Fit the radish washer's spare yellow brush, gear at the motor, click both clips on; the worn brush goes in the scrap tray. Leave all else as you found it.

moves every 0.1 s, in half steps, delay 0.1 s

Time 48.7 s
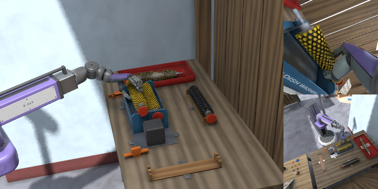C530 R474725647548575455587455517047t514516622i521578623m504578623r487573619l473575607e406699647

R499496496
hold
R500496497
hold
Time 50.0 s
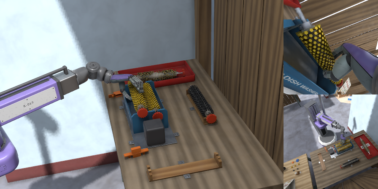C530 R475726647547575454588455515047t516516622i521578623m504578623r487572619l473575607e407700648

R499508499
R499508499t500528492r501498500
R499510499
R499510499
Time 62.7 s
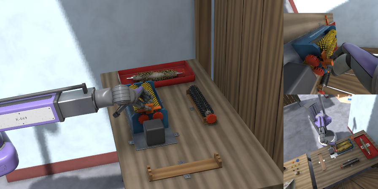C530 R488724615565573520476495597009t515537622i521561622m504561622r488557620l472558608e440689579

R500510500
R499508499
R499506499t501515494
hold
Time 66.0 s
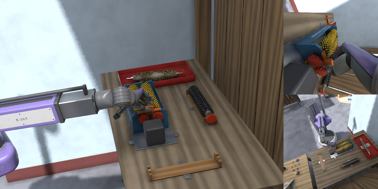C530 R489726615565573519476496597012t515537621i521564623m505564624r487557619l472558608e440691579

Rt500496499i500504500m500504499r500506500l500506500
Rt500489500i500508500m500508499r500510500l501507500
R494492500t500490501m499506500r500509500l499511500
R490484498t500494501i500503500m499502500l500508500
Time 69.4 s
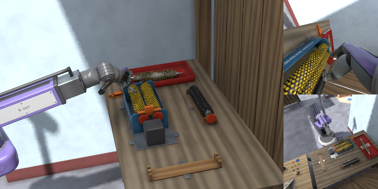C530 R470715647565574519473499596033t515513622i516586623m506536587r491531578l482532570e424681606

R436536594t499496500i499502500m500500501
R436540594501498499500t500502500
R439542591501498499500t501515498i501485499m500500498r500499499l501500499
R440544593t502530493i503467495m500498496r500499496l501500497
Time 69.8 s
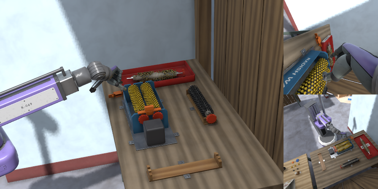C530 R456724669565573520472499596032t515512622i515582623m506536587r491532578l482532570e409690624

R445546591500498497500t500503500i500499500m500501500r500500499l501501500
R448548592500498497500t499489501i498515500m500501502r500500501
R453550592500498497500t499482503i498522502m500501502l500501502
R462548584
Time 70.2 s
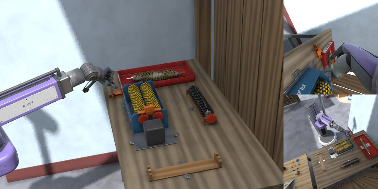C530 R446732685566572520471500596017t515522621i516572623m506536586r491531577l482532569e402696636

R478542562501498499500l500500501
R491532538
R500518516500498500500
hold
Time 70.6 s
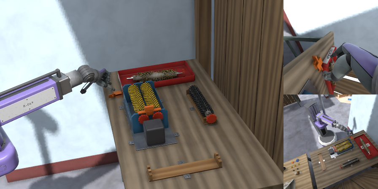C530 R441742699567571521470500596031t515513622i515582623m506536587r491531579l482532570e399704647

hold
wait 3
R500498497
hold
hold
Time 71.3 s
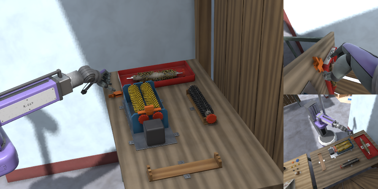C530 R441742699567571521470500595031t515513622i515582623m506536586r491531579l482532570e399704647

hold
R504506499
R508516501501498499500
R514528504
R517536504500498500500
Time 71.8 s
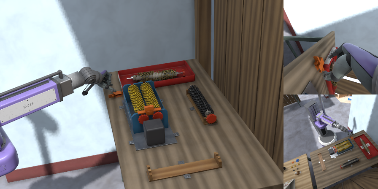C530 R443745700567571522469500595031t515513622i515582623m506536586r491531579l482532570e401706647

R518538505500498500500
R518536505
R515530505
R513522502
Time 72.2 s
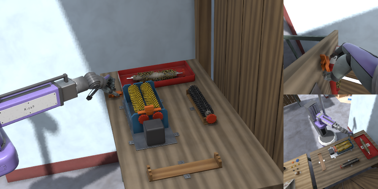C530 R446752701567571523468500595031t515513622i515582623m506536586r491531579l482532570e404711649

hold
R501502499
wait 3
Rt500502500i500501500
Rt500505500i500498500
hold
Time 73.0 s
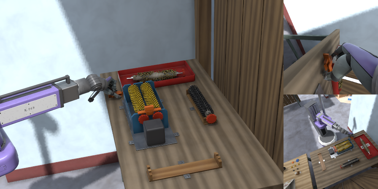C530 R447754701567571523468500595031t515514622i515583623m506536586r491531579l482532570e405714649

Ri500497500
Ri500497500
Ri500497500
Ri500497500
Rt500501500i500497500
Rt500502500i500496500
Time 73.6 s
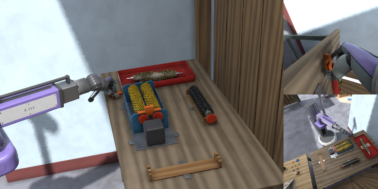C530 R447754701567571523468500595024t515518622i515577623m506536586r491531579l482532570e405714649

Ri500494500
Rt500504500i500493500
Rt500504500i500493500
Rt500504500i500493500
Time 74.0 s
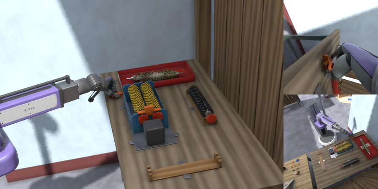C530 R447754701567571523468500595019t515520622i515572623m506536586r491531579l482532570e405714649

Rt500504499r500500499
Rt501511497i501488498m500499497r500499496l501499498
Rt502519494i503482496m500498496l502499496
R500496497t502519495i503481496m500498496r500499496
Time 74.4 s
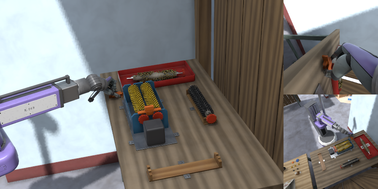C530 R447754701567571523468500595017t515521622i515569623m506536586r491531578l482532570e405714649

R500490497t501519495i503480496m500498496r500499496l502500496
R500484497m500498496r500499496l501499496
R499478499m500499496r500499496l501499496
R499480499m500499496r500499496l501499496
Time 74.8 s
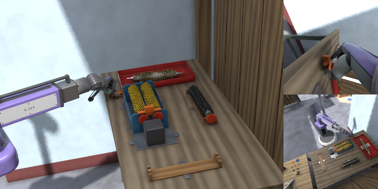C530 R447753701567571523468500595013t515522621i516567623m506533581r492530573l483531564e405713649

R499486499t502519495i502482496m500499496r500499496l501500496
Rm500499496r500499496
Rm500499496r500499496l500500498
Rm501499496r500500496l500500498
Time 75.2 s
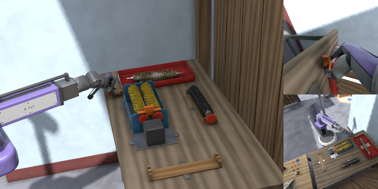C530 R447750701567571523468500595013t515521622i516567623m507532575r492528568l484530559e405711649

hold
R500498494500498500500m500500497r500500497l500501499
R501498489501494499500
R498498480501488499500
R496498474501480499500t503519495m500501498r500501498
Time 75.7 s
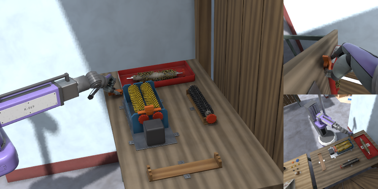C530 R447750700567570525466500594013t515521622i515567623m507532571r492528565l483531557e406711647

R492500473503476500500
R490502477503474500500
R487504482503474500500
R488504484503476500500
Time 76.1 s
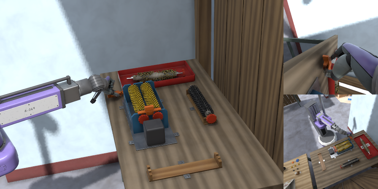C530 R446750696563570535453498588013t516521622i515567623m507533570r492529564l483531556e409711642

R491510487503480500500
R494518490501486499500
R496518496500492500500
hold
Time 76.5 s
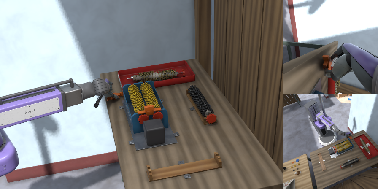C530 R444753694557569545441497580013t516521622i515567623m507533570r492529564l483531556e412714638

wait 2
Rt501514497i502487497
Rt500505499i500495499
Rt500499500i500501500r500500501
Rr500500501
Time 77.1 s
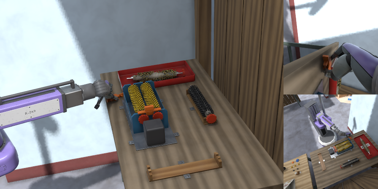C530 R443754694557569545440497580014t515521622i515568623m507533570r492529564l483531556e412715638

Rt500499500r500500499
Rt500499500i500501500r500500499
Rt500497500i500502500
Rt500493500i500508500m500500504r500500503l500500503
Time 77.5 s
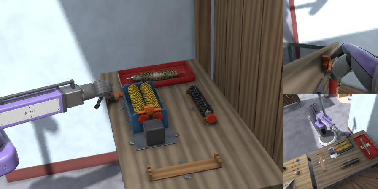C530 R443754694557569545440497580017t515519622i515569623m507533570r492529565l483531557e412715638

Rt500488500i500512500m500501505r499501507l500500504
Rt500488500i500513500m500502511r499501505l500500509
Rt500490500i500512499
Rt500495500m499503509r500501503l500500506
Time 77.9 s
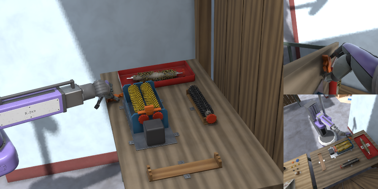C530 R443754694557569545440497580036t515507622i515582623m507534578r492530571l483531563e412715638

R496490496t500499500m499502507r500501503l500500505
R491474490t500502500r500501503
R485464486500502500500t500503500r500501503
R484462488497506500500l500501502
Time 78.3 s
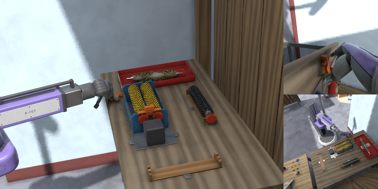C530 R443752694557569545440497580042t515505622i515588622m506536585r492531575l482531567e412713638

R488466492494514502500r500500502
R489468496493522504500l500501502
R490470501490530504500
R490468504491536502500
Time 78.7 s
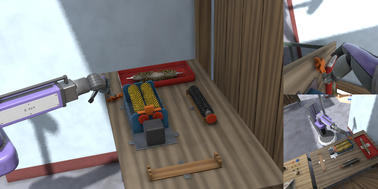C530 R440745692560572535449500586040t515507622i515588622m506536586r492531578l482531570e404705639

R488468508493540501500l500501501
R485468510493540501500
R484468512494540500500
R482468513496540498500
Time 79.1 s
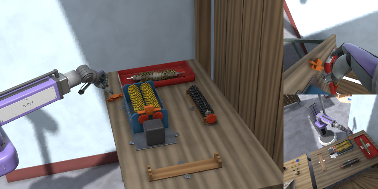C530 R438739693566574514474505596040t515507622i515588622m506536586r492531579l482532570e394698645

R482472516497540497500
R483474517497540497500
R485478519499542496500
R488484516499542496500
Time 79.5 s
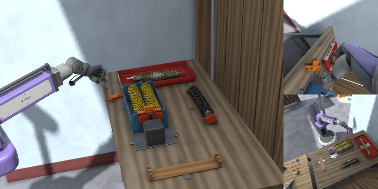C530 R434733696568573494501507600040t515507622i515588622m506536586r492531579l482532570e384694655

R493488517499540496500
R498494515499540496500
R501500513499540493500
R503504513499540493500
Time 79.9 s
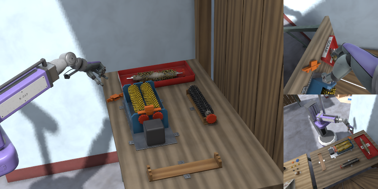C530 R433732698566572476526508596040t515507622i515588622m506536586r492531579l482532570e380694663

R508508512498540491500
R509510510498540491500
R509516510499540490500
R512518511501540489500
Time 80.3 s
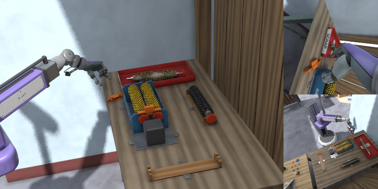C530 R434734701559567456555506583040t515507622i515588622m506536586r492531579l482532570e378698679

R513524512501538489500
R515528511501536489500
R514530507499530490500
R513528502499522493500
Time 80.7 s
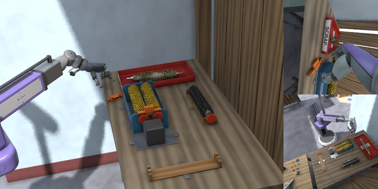C530 R437739703551563442575501566040t515507622i515588622m506536586r492531579l482532570e380705691

R509522498499512496500
hold
R500502497500502500500
hold
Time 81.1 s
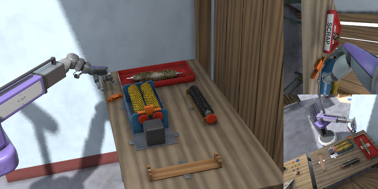C530 R438743703548561437580499560040t515507622i515588622m506536586r492531579l482532570e381708693

hold
R503506495i500499500
R508516491t500504500i500495500
R512526487500502500500
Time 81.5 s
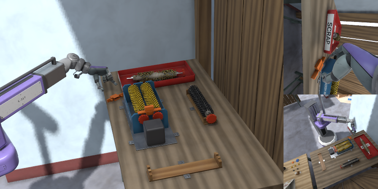C530 R438744702548561437580499560039t515507622i516587622m506536586r492531579l482532570e381710693

R514532482i500495500m500500501
R514534480
R513534481
R511528482t499501500
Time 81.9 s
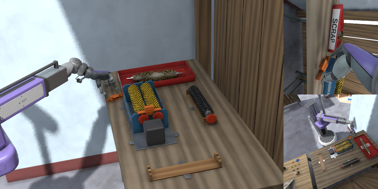C530 R441749700547561437581499559033t516511622i516582623m506536587r492531579l482532570e383714691

R509520486
R505510490t500502500
Rt500501500i499497500
Rt500502500i499499500
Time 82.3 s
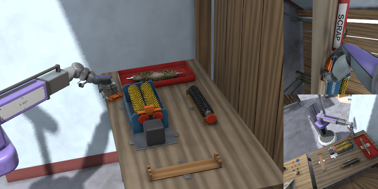C530 R443754697547561437581499559032t515512622i516582623m506536587r492531579l482532570e385718689

Rt500501500
hold
Rt500502500i500494500
Rt500504500i500493500
hold
Rt500503500i500495500
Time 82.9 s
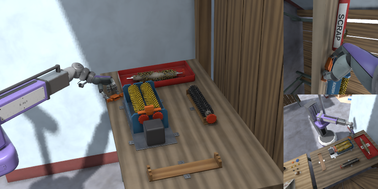C530 R443754697547561437581499559025t515516622i515576623m506536587r492531579l482532570e385718689

hold
hold
Rt500502500i500497500
hold
Rt500504500
